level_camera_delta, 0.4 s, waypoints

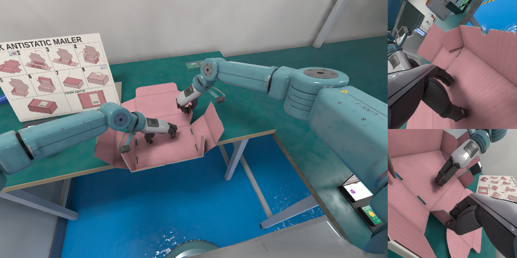R -20 496 497, 7 96 28, -98 12 -18, 0, tips 16 41 123, 22 53 125, 4 54 125. L -125 530 374, -4 98 20, -95 3 -32, 71, tips 15 -3 124, 21 -90 126, 4 -89 125. Base. Head -14 52. Camera 547, 0 78 62, 100 0 0

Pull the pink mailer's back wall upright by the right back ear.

R502490473526501506501t504530484i497478489m501488494 L498512498501500501497t501498500i500500500m500500500 B500500500
